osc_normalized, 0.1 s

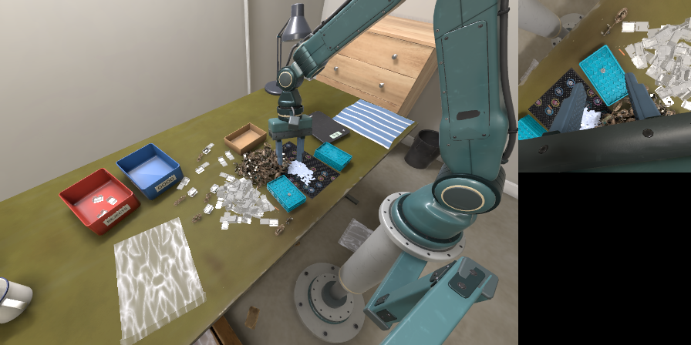R 345 88 930, -28 16 -95, 49 87 0, 49. Camera 78 448 1364, 49 -44 -75, -67 -75 0

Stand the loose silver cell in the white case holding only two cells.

[-0.016, -0.025, -0.077, 0.092, 0.087, -0.207, 0.39]
